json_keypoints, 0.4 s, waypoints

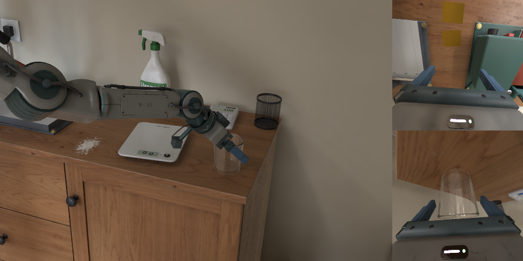R 632 -825 862, 48 -50 -72, 72 69 0, 110. L 724 239 955, 0 0 -100, 0 100 0, 110. Camera -428 -1066 1444, 85 28 -44, 33 -94 4
{"right": {"points": [574.6, -765.6, 948.3, 585.5, -870.6, 861.7, 679.1, -780.4, 861.8]}, "left": {"points": [724.5, 239.1, 1074.7, 724.3, 304.4, 954.9, 724.3, 174.4, 954.6]}}

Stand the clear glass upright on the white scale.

{"right": {"points": [575.0, -766.9, 946.8, 600.7, -857.6, 860.2, 664.8, -795.8, 860.3]}, "left": {"points": [724.4, 239.1, 1074.7, 724.3, 304.2, 954.8, 724.3, 174.2, 954.6]}}
